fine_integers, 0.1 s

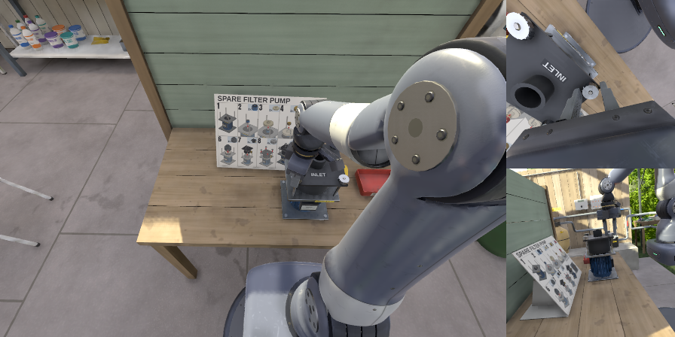R 383 43 253, 0 0 -100, -90 43 0, 36. Base. Camera 14 157 799, 59 2 -81, 4 -100 0
38310,4350,25331,16716,-26597,-76,3608,0,0,0

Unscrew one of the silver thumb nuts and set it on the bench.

38347,4397,25401,9634,-29829,-135,3608,-4,-4,-2
